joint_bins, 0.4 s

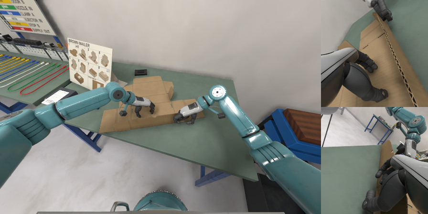R joints 46 25 -31 85 84 -89 -58, 475 -115 821, -13 17 -98, -5 98 18, 23, tips 17 21 106, 17 73 108, 6 44 75. L joints 73 35 -77 90 77 -51 -15, 543 87 817, 1 -1 -100, -44 90 -1, 56, tips 14 -12 124, 22 -83 126, 5 -83 126. Torso joints 250. Base. Head 0 49. Camera 168 0 1302, 66 0 -75, 0 -100 0

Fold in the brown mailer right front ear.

123 148 143 127 136 127 102 59 128 128 128 128 128 128 128 128 128 128 128 128 128 128 128 128 106 129 127 128 128 129 127 128 130 128 128 128 128 128 128 128
